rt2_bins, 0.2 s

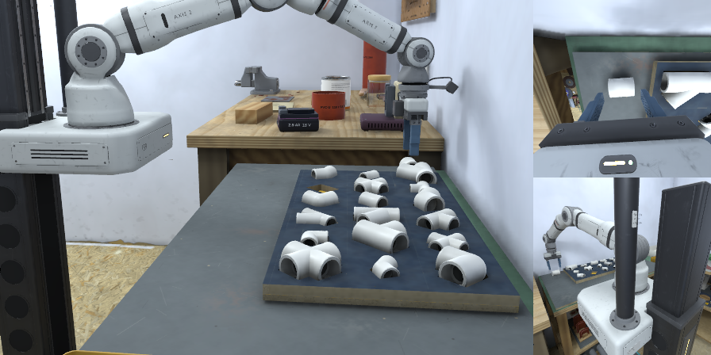R 763 169 83, 0 0 -100, 10 -100 0, 67. Base. Camera 605 -1231 349, -13 96 -24, 99 13 -1

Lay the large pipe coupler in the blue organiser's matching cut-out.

0 128 129 127 128 128 128 100 128 128 128
